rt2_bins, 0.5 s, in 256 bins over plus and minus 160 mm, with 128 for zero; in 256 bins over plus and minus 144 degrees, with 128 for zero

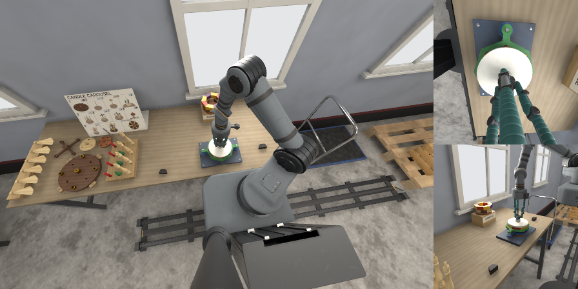R 415 71 142, 0 0 -100, 70 71 0, 38. Base. Camera 3 159 936, 46 -7 -89, -16 -99 0

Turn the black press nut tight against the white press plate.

0 128 128 128 128 128 74 189 128 128 128
